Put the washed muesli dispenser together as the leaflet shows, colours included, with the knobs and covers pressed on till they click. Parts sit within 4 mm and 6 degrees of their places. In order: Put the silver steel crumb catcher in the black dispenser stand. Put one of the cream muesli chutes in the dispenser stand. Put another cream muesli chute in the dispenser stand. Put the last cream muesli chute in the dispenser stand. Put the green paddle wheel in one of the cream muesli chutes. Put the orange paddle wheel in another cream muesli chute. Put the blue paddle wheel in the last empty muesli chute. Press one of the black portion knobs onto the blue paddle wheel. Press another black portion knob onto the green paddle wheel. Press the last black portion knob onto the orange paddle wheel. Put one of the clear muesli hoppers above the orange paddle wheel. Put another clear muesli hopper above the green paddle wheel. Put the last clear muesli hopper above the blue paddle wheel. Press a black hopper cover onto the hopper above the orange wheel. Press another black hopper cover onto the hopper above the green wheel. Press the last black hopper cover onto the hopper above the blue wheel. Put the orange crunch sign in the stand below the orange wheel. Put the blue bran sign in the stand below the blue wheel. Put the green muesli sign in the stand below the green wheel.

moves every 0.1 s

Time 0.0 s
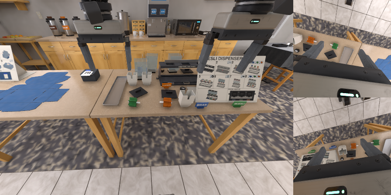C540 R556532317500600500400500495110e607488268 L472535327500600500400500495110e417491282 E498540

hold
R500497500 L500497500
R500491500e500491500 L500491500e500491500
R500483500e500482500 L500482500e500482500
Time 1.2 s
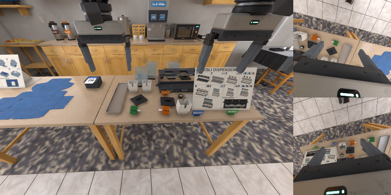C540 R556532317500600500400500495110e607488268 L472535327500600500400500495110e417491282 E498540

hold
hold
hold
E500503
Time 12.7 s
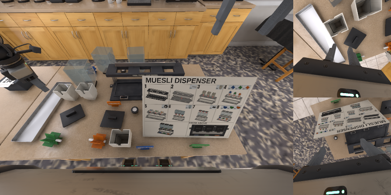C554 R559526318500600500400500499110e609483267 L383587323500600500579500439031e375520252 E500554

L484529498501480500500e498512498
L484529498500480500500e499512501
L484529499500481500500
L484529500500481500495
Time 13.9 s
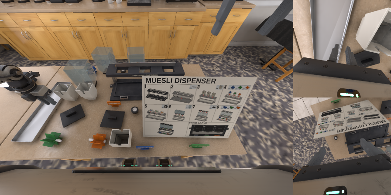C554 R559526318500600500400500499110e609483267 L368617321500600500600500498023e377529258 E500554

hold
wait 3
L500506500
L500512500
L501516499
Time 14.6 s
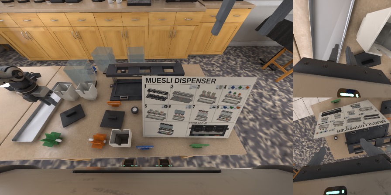C554 R559526318500600500400500499110e609483267 L368620321500600500600500498023e377529259 E500554

L501516500
L500512500
L500507500
hold
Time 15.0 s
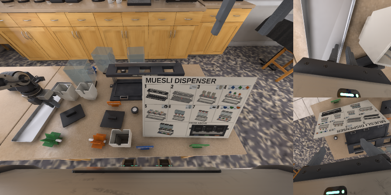C554 R559526318500600500400500499110e609483267 L369625321500600500600500498023e378531261 E500554

hold
L500500500500500500477
hold
hold
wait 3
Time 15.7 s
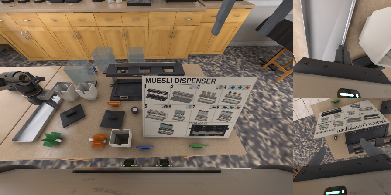C554 R559526318500600500400500499110e609483267 L369625321500600500600500498002e378531261 E500554

hold
hold
L500494500
L500486500
L500471501
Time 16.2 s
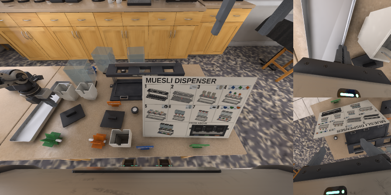C554 R559526318500600500400500499110e609483267 L369621321501600500600499498003e378530260 E500554

L500458500
L500449501
L500445500
L500444500
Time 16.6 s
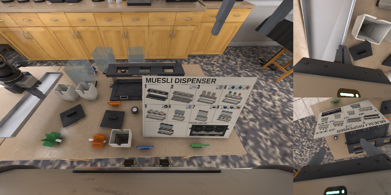C554 R559526318500600500400500499110e609483267 L369599321500600500600500498003e375526253 E500554

L500444500
L500444500
L503446501500501501500
L513456501500505501500
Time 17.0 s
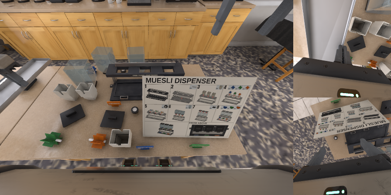C554 R559526318500600500400500499110e609483267 L370576321500600500600500497003e375523249 E500554

L525468501499509500500
L539482502498513500500
L550493503497516500500
L555498503497518500500e505492515
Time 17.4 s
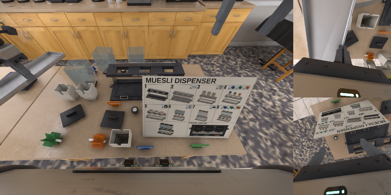C554 R559526318500600500400500499110e609483267 L387570322500600497597499476003e375521252 E500554

L556499503497518499500e507489518
L556499503497518499500e509490522
L556499503497519499500e511491525
L556499503498519498500e513490526
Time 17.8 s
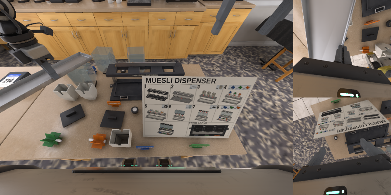C554 R559526318500600500400500499110e609483267 L412570324500600492587496450003e379517262 E500554

L556499502498518498500
L556499502497518498500
L556499503497518498500
L556499503498518498500
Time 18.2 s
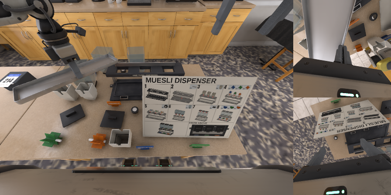C554 R559526318500600500400500499110e609483267 L436570325500599488570491429003e387513275 E500554

L556499503498518498500e529492532
L556499503498518498500e533492532
L555499503498518497500e536494531
L555499503498518497500
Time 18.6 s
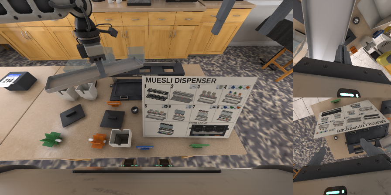C554 R559526318500600500400500499110e609483267 L460570326500599484547486413003e401510289 E500554

L555499503498518497500
L556499503498518497500
L556499502498518496500
L555499502498517496500
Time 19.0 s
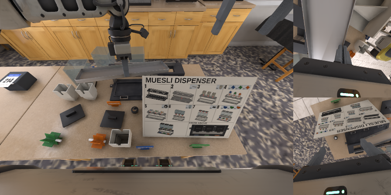C554 R559526318500600500400500499110e609483267 L484570328500598480521480404003e420511300 E500554

L552501503498516496500
L542506503499513497500
L529511502499509498500
L515513501499505498500
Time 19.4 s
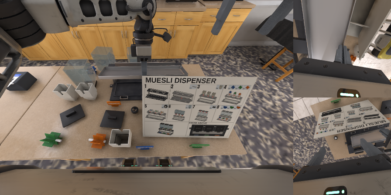C554 R559526318500600500400500499110e609483267 L500573329500597477503477403003e436515306 E500554

L505515501
L500520501499500500500
L499524500498500500500e503511502
L500527500497500500500e505512502
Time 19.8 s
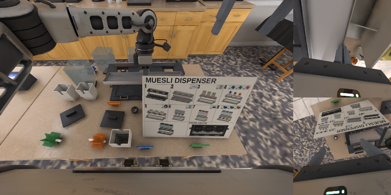C554 R559526318500600500400500499110e609483267 L501583329501596474502474404003e438520307 E500554

L500527500497499500500
L500527500499500500500
L500526500502500500500
L500527500505500500500
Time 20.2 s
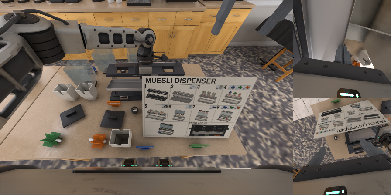C554 R559526318500600500400500499110e609483267 L501595329501596473502473404003e440526307 E500554

L500527502507500500500
L499525509511500500500
L499524515514500501500
L500522519516499500500
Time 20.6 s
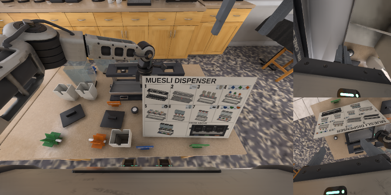C554 R559526318500600500400500499110e609483267 L500606333500599490503490401003e439529307 E500554

L501522520516500500500
L500521520514500499500
L501520519511500498500
L501516516508500499500
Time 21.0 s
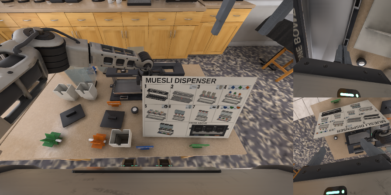C554 R559526318500600500400500499110e609483267 L501615342502600508503508400003e440532307 E500554

L501511512506500499500
L501505506
hold
L500498501501500500500
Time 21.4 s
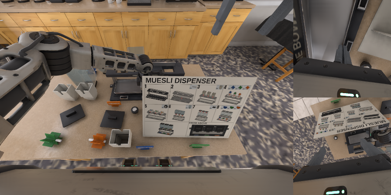C554 R559526318500600500400500499110e609483267 L501618344502599512503511401003e441534307 E500554

hold
hold
L500500501
L501501501500500499500
L502503501499500498500
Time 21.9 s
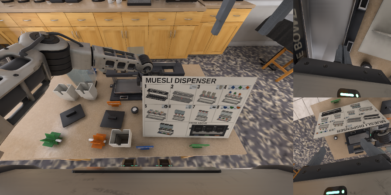C554 R559526318500600500400500499110e609483267 L501618344503599512503512401003e441535307 E500554

L502504501
L500505499
L498504498500500500500
L497503497499500500500
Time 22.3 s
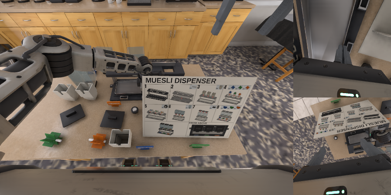C554 R559526318500600500400500499110e609483267 L501620344504599511503511401003e441536307 E500554

L497503498498500500500
L499504500497500501500
L500505501497500502500
L500504501498500501500
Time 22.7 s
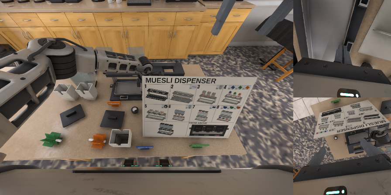C554 R559526318500600500400500499110e609483267 L500622344501600506503506400003e443538307 E500554

L501502501499500500500
hold
hold
hold
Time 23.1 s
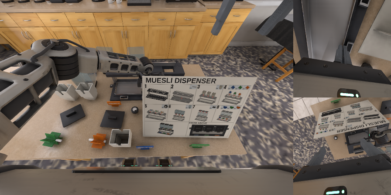C554 R559526318500600500400500499110e609483267 L501622344500600505503505400003e444538307 E500554

hold
L500501500499500499510
L500501500499500499509
L500501500
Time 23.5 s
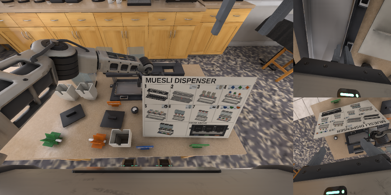C554 R559526318500600500400500499110e609483267 L501622344501600505503505400012e444538307 E500554

L500501501499500500500
hold
hold
R494505497498500500500 L500495501
R486512493496500500500 L498488500
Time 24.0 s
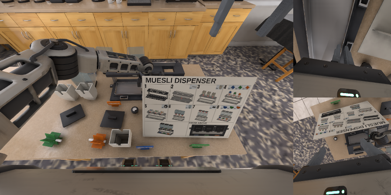C554 R558528317500600498400500499110e608483267 L501621344501600505503505400012e443538307 E500554

R474521488494500500500 L492476500
R465527483492500500497 L484467499
R459531480491500500500e480496520 L473463498499500500500
R458533480490500500500e476496522 L465463496
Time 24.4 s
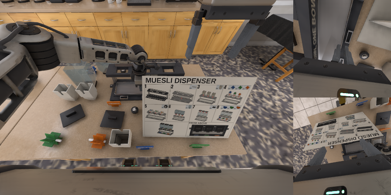C554 R543540310501599486400500499107e602482274 L492608343501600504503504400012e435530306 E500554

R458533479490500500500e473499524 L461464495
R458533479490500501497e471503526 L459466495498500501500e462476488
R458533479490500501500e469506527 L455472495e462480485
R458533479490501501500e466509528 L452481495e461487482
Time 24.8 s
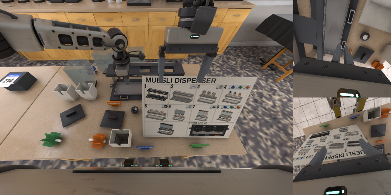C554 R525554300501596471400500499104e589483285 L474594341501600503503503400012e418520301 E500554

R457532480490501501500e464512528 L448491495e460494479
R457532480490500501500e462516527 L446497495e462498477
R457532480490500501500e460520526 L445500495499500500500e465500474
R458532480490500501496e459524523 L445500495498500500500
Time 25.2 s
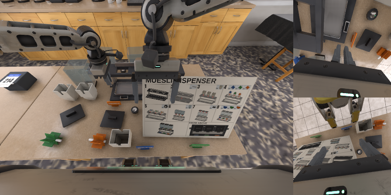C554 R506568291500590457400500500104e573490297 L451593338501600502503502400012e401519291 E500554

R458532480490500501500e459527520 L445500495
R458533480490500500495e458531518 L445500495499500501500
R458532479490501500500e457533514 L447500495
R458532480490501501496 L452500495
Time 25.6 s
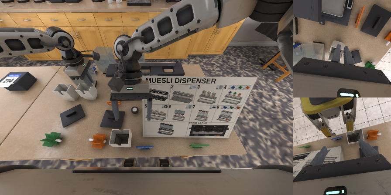C554 R488582282501582443400501500098e554502304 L428593336500600501503501400012e389520279 E500554

R463531482491500501500 L465500496
R469528485493500501500 L478500498
R480521490496500500500 L490500499
R490514495498500500500 L497500500
